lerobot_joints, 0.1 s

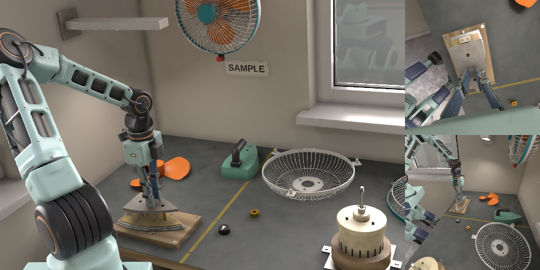R joints -48 41 -63 117 48 53 68, 455 -13 103, 0 0 -100, 94 -35 0, 17. Torso joints 322. Camera -665 -384 793, 90 17 -41, 13 -98 -11
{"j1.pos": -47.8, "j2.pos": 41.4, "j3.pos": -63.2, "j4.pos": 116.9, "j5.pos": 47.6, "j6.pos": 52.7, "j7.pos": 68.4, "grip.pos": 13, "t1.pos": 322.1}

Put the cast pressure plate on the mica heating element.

{"j1.pos": -46.3, "j2.pos": 42.4, "j3.pos": -61.1, "j4.pos": 117.3, "j5.pos": 49.4, "j6.pos": 50.9, "j7.pos": 67.0, "grip.pos": 7, "t1.pos": 322.2}
